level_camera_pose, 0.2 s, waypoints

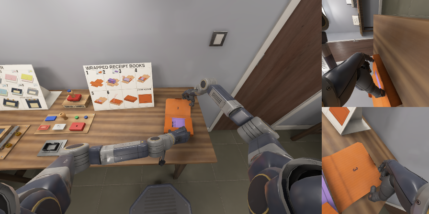R 185 611 545, -1 99 -17, -45 15 88, 28, tips 16 17 106, 16 76 107, 6 44 74, -10 40 66, -21 39 60. L 108 614 323, 9 63 77, -100 2 9, 68, tips 12 10 122, 15 -103 124, 6 -44 74, -10 -40 66, -21 -39 60. Base. Head -4 50. Camera 652, 0 77 64, 100 0 0
R546653386499599483455515588028t500500500i500500500m500500500r500500500l500500500 L527654331509563577400502509068t500500500i500500500m500500500r500500500l500500500 B500500500 E500500

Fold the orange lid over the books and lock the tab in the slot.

R546640374495599488443507582028i500499500r500500499 L527656331506565576400500508053t508499500i509512503 B501501499
